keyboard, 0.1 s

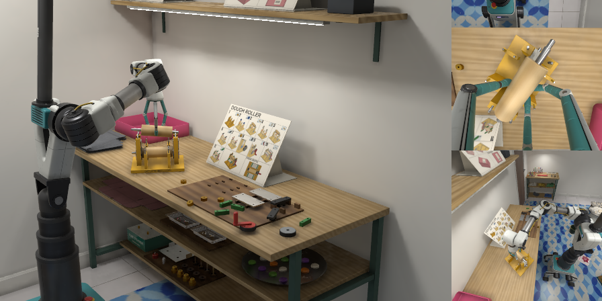R -327 696 2576, -1 100 0, -14 0 99, 40, tips 0 -44 199, 15 11 202, -14 10 202. Base. Camera 1663, 0 29 96, 100 1 0

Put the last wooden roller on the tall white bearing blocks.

> x15
